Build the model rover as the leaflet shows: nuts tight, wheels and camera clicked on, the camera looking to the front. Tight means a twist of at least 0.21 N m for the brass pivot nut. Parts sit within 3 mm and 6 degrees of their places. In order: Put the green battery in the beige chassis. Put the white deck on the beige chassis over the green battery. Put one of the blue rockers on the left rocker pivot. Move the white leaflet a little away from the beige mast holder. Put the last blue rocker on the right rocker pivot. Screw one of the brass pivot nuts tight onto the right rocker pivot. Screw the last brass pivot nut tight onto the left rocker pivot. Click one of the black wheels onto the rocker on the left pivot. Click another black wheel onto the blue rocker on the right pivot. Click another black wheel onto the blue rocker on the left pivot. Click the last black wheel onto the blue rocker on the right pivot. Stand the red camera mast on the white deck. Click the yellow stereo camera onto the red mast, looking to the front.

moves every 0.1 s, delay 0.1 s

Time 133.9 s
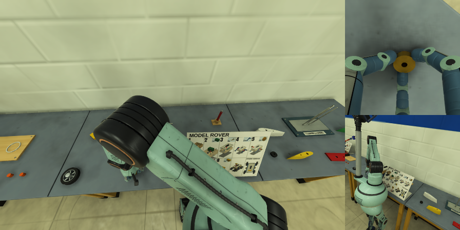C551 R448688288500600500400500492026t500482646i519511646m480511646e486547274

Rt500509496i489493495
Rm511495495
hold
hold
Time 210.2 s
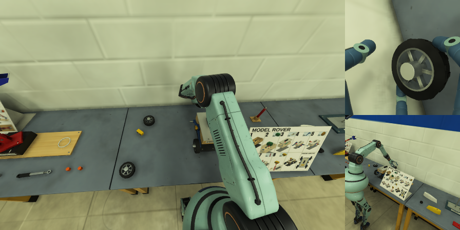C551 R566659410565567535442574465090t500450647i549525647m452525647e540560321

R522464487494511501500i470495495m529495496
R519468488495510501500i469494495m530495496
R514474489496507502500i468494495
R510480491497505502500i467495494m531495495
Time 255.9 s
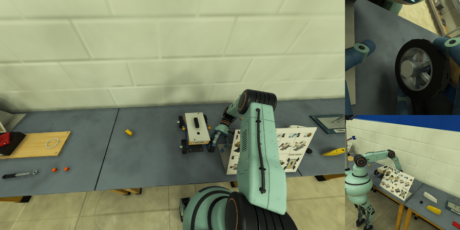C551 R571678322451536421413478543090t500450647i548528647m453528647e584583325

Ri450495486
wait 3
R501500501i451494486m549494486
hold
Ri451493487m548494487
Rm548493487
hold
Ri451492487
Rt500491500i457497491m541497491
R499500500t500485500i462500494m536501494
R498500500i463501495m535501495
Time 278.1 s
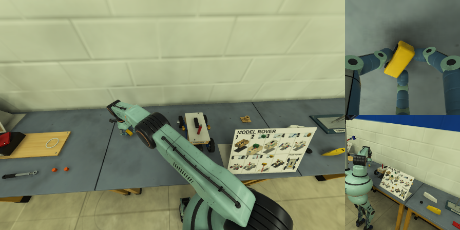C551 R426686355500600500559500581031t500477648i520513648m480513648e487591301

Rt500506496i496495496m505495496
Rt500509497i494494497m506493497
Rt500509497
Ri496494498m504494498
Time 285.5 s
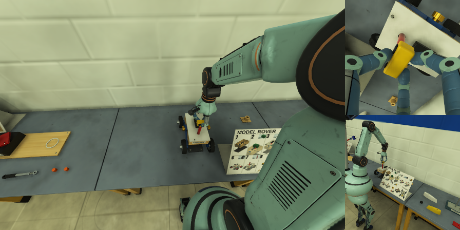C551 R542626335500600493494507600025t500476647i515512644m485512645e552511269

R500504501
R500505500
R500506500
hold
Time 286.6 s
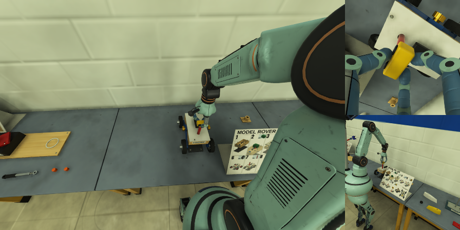C551 R542627335500600493494507600027t500474647i515513644m485513644e551512270

Rt500490500i513505502m487505502
Rt500494500i511503502
Rm494501501
Ri503500501
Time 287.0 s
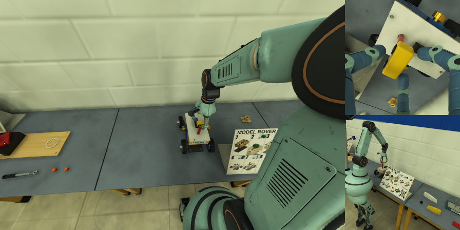C551 R542627335500600493494507600051t500465647i528517646m472518646e551512270

Ri502500500m498500500
hold
hold
R500485501t500496499i504502500m496502500
R498470501500500501500t500484499i514508500m486508500
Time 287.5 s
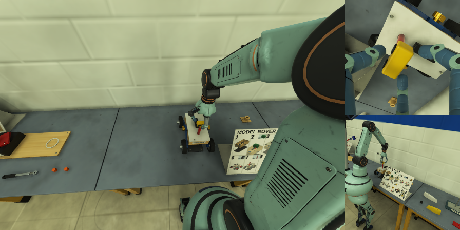C551 R542625335500600493494507600054t500464647i530517646m470518646e552511268

R491460499499500506500t500481499i517510500m483510500
R481459497499499513500t500486500
R467471494499499522500
R456484493500499530500m497501500
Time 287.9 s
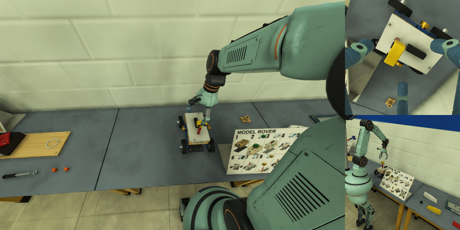C551 R533609334482598493492506600091t500446646i546527646m454527646e553509261

R455489493501500533500t500499500
R460488494502501533500
R466488494502501529500
R471489494502500524500
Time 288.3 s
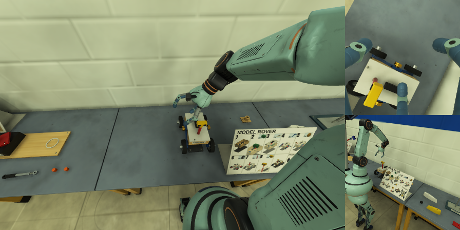C551 R516604332445583495491500600093t500445646i547527646m453527647e554508259

R478489497502501518500
R486490501503501513500
R493494501502501508500
hold
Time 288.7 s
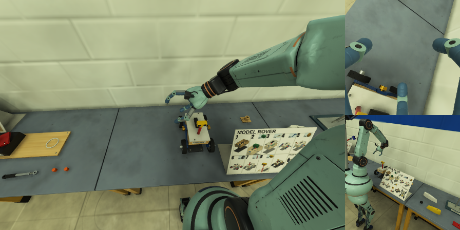C551 R507599331427568499493494600093t500445646i547527646m453527647e555508259

R500500500
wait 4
R500501500
hold
hold
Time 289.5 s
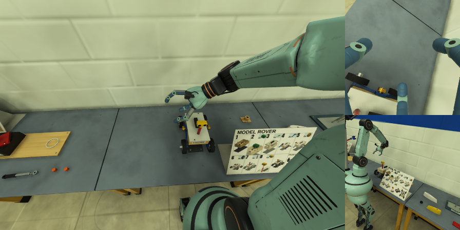C551 R507599331426567499493494600093t500445646i547527646m453527647e555508259

hold
hold
hold
hold
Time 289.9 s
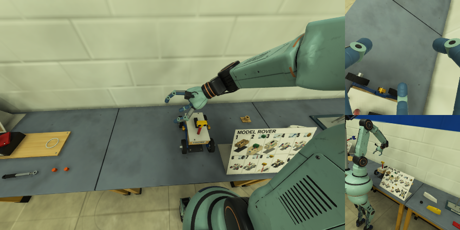C551 R507599331426567499493494600093t500445646i547527646m453527647e555508259

hold
hold
hold
hold
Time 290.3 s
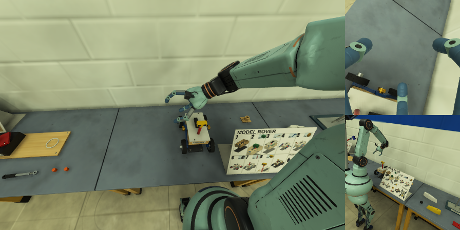C551 R507599331426567499493494600093t500445646i547527646m453527647e555508259

done
